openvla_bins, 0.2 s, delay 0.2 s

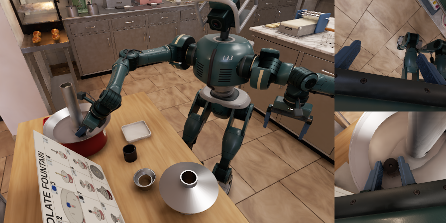R -345 75 836, -69 57 45, 4 -59 81, 30. L 428 67 776, 2 81 58, -83 -31 47, 110. Base. Camera 668, -2 -81 -58

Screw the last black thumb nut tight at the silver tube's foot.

115 127 129 126 117 119 69 128 128 128 128 128 128 255 128 128 128
